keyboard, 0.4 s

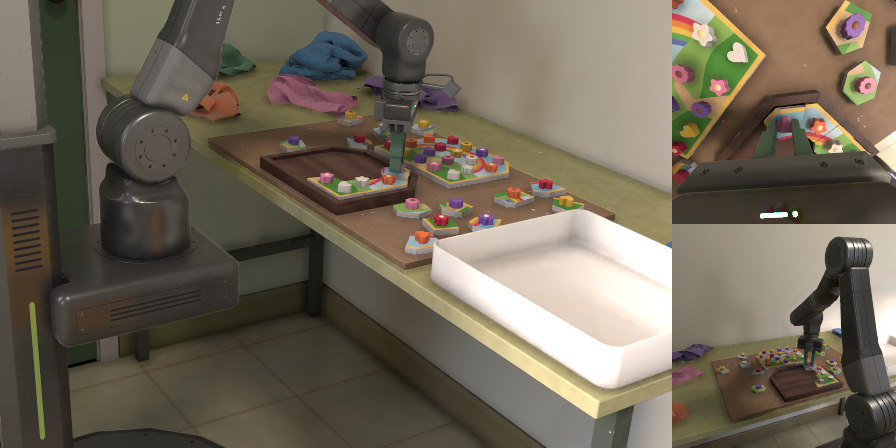R 132 572 1689, -1 100 -1, -19 -1 -98, 21. Base. Camera 632, 2 38 92, 100 -4 0

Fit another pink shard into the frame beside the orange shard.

> d1 f6 z11
